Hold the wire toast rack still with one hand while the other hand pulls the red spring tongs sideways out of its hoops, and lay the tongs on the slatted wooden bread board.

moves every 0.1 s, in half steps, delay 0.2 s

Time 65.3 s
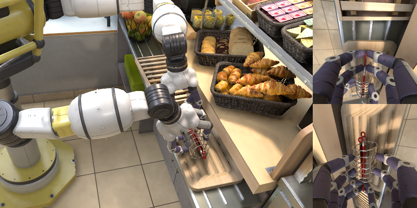C542 R554711440550581530421557476068t530454734i529547734m471541733r471455734e397661398 L547714475524596488593481531002t529516728i529489727m471486730r471515730e508638602

Rt499509498i501485496m501495499r501513497 L497500506
L491500522496500498500
L484500545494500497500t500496498
L481500567497500497500
L475500578500500497500
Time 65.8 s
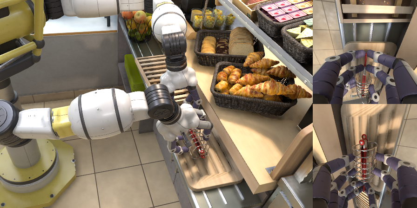C542 R554711440550581530421557476068t529454734i529548734m471541733r471455734e397661398 L546714480525596487593481532002t529516729i529489727m471486730r471515730e508639607

L471500590500500497500
L468500601500500497500
L468502604501500499500e468500598
L468502601503500497500
L468500598503500497500
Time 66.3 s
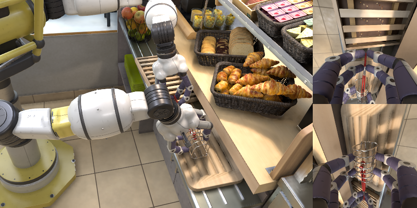C542 R554711440550581530421557476068t529454734i529548734m471541733r471455734e397661398 L539714503529595486592477532002t529516729i529489727m471486730r471515730e502641632

L470500597504500499500
L475500581504500499500
L481500562
L490500534m500519491
hold
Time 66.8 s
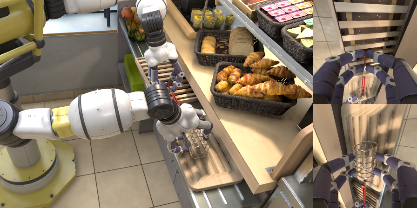C542 R554711440550581530421557476068t529454734i529548734m471541733r471455734e397661398 L532714526533594487591472531002t529516729i529489727m471486730r471515730e492643653

Lt500497499r500481491
hold
hold
R500500500
Li500505498
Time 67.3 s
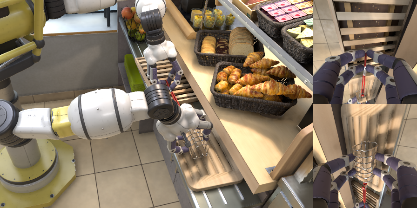C542 R554711440550581530421557476068t529454734i529548734m471541733r471455734e397661398 L531714527532594489591473531002t529517729i529489727m471486730r471515730e492643653

hold
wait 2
R501502499t500504499i500492498m500497500r500506499 L492496527499498499500
R500504497t500499500i500499500m500499500r500500501 L484490556501496499500
R499504499t500498500i500502500m500502500r500498500 L477486584501496499500
Rt500496500i500505500m500504500r500496500 L476484594503496500500
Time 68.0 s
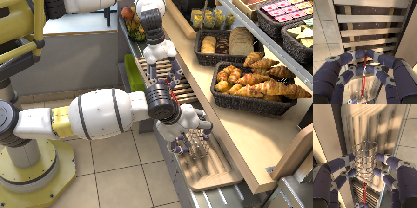C542 R554711440550581530421557476069t530453734i529548734m471542734r471454734e397661398 L530713532532594490591472532002t529517729i529489727m471486730r471515730e489643658

Rt500490500i500512500m500514500r500490499 L471486604504496499500
R500498500t500488500i500511500m500516500r500487499 L469484608506496500500
R500480494i500506500m500512501r500491500 L469486605506494500500
R500458489t500497501i500505501m500505501r500497501 L471486601
R499438482t500501500 L474496584504496502500
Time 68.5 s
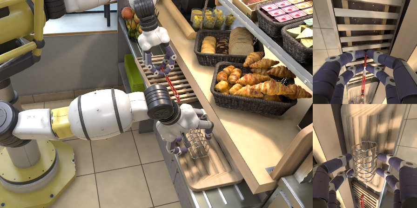C542 R554710439550581530421557476092t530440734i529558734m471558734r471441734e397661398 L523709558534594493589470534002t529517729i529489727m471486730r471515730e472646679

R498428477i500500501r500501500 L481506570
R491430476499502499500i500499500 L484522556504498502500
R481436477497502497500 L486530546
R466444475496506493500 L489530532
R450450473495508488500 L492526524
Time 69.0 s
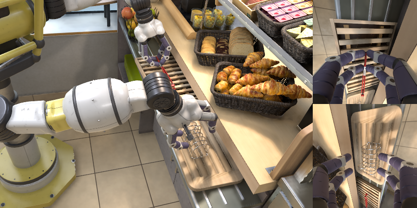C542 R552693434552581529422558477092t530441734i529559735m471559735r471441734e395652393 L518712576534594496589469535002t529517729i529489727m471486730r471515730e457649692

R435462471493508487500 L495522513
R425472472493508484500 L498518504
R426478476493508484500e437526409 L500512500
R426482476495510486500
R434482479495508488500
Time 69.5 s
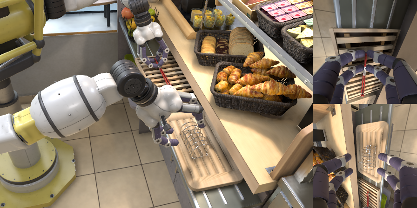C542 R537683426565574517429567479092t530441734i529559735m471559735r471441734e380656366 L517718579534594496589470535002t529517729i529489727m471486730r471515730e453650695

R450486484496504493500
R466492490497502497500
R485498495
hold
hold
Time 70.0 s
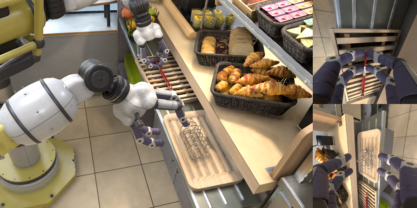C542 R525679422572569510434572481092t530441734i529559735m471559735r471441734e370659355 L517718579534594496588470535002t529517729i529489727m471486730r471515730e453650695

hold
R499500501500500500500
hold
L499500499
hold
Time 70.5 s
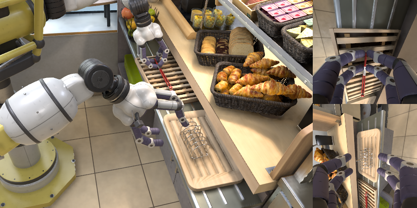C542 R525679423571569511433572481092t530441734i529559735m471559735r471441734e370659356 L517718579534594496588470535002t529517729i529489727m471486730r471515730e453650694

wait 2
L500498500t500498499i500503499m500511495r500489495
L500496500t500499500i500501500m500501500r500499500
L501494501t500502500i500498500m500498500r500502500
L503492500t500504500i500496500m500496500r500504500
L504492502t500512501i500487502m500486501r500513501
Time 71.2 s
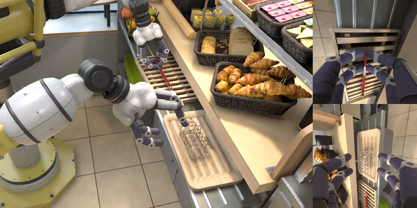C542 R525679423571569511433572481092t530441734i529559735m471559735r471441734e370659356 L517717579534594496588470535003t529517729i529488727m471485731r471516730e453650694

L504492502t500526503i500467505m500469502r500530502
L504492502t500534504i500455505m500457502r500543502
L504492502t500538502i500456503m500471502r500528502
L504498502t500529500i500460502m500489501r500511501
L504502502t500509500i500466502m500502501r500499501
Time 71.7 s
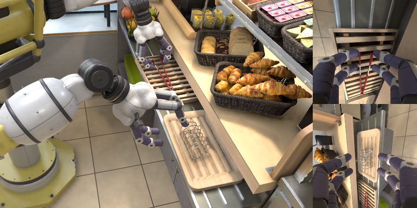C542 R525679423571569511433572481092t530441734i529559735m471559735r471441734e370659356 L518715580534594496588469535069t529553734i529458731m471447733r471553733e454649694

L503502500t500490501i500470503
L500502500t500485501
L500502500t500489500i500479503
L500500500t500495500i500483503
L497484500i500486503
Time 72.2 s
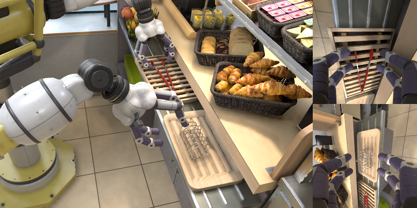C542 R525679423571569511433572481092t530441734i529559735m471559735r471441734e370659356 L519712580533594496589470535097t529559734i529436733m471444734r471556734e455649694

L494464500500498497500i500490502
L492444500503498494500i500501501
L490434498507496493500i500517499
L489436494516494491500i500519498
L486444491524490488500i500515498
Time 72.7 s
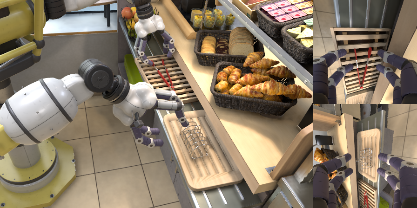C542 R525679423571569511433572481092t530441734i529559735m471559735r471441734e370659356 L518704580535594498588468535105t529556734i529426736m471444734r471556734e456648692

L486454488530488485500e585472427
L488456487529488484500i500503500e585468421
L492466488524492488500e566462433
R499502499 L493484493517496495500e540464455
L497488497511496498500e522462474
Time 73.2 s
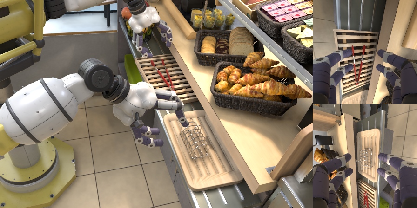C542 R525679423571569511433572481092t530441734i529559735m471559735r471441734e370658356 L515690579546587518580451535086t529556734i529444734m471444734r471556734e473642677

L496486498509496497500e513460482
L496486496507498496500e511458479
L496490496507498496500e509458481
L497490497507498496500e506454480
L496486498510496496500e509444475
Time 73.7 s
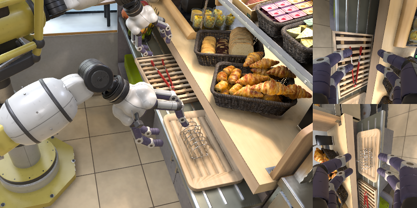C542 R525679422571569511433572481092t530441734i529559735m471559735r471441734e370659355 L514686578549583527577444532086t529556734i529444734m471444734r471556734e477632672

L493476496514494492500e513418461
L490470493519492491500e513392444
L490468493520492489500e511388435
L492472494517494492500e503402442
L496484498510496496500e500440465
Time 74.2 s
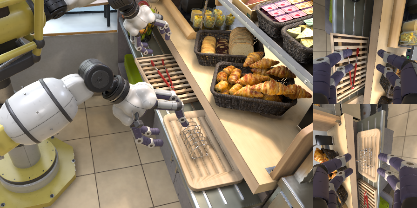C542 R525679422571569511433572481092t530441734i529559735m471559735r471441734e370659355 L513681578553575539571435528086t529556734i529444734m471444734r471556734e480610661

hold
L500500500
hold
L500500500500500500500
L500500500
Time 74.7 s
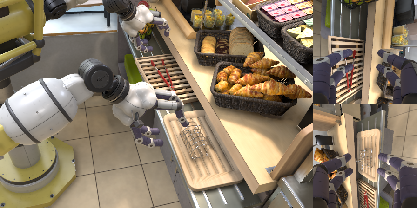C542 R525679423571569511433572481092t530441734i529559735m471559735r471441734e370658355 L512678578555571545568431526086t529556734i529444734m471444734r471556734e480602656

R501500501
hold
hold
hold
hold
hold
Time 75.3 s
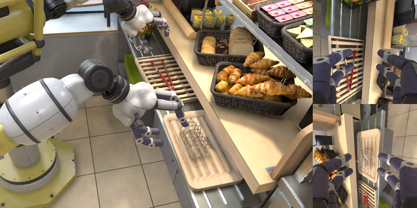C542 R525679423571569511433572481092t530441734i529559735m471559735r471441734e370658355 L512678577555571545568431526086t529556734i529444734m471444734r471556734e480603656

hold
hold
hold
hold
hold
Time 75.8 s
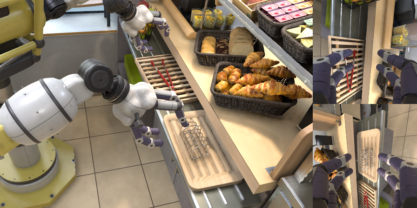C542 R525679423571569511433572481092t530441734i529559735m471559735r471441734e370658355 L512678577555571545568431526086t529556734i529444734m471444734r471556734e480603656

done
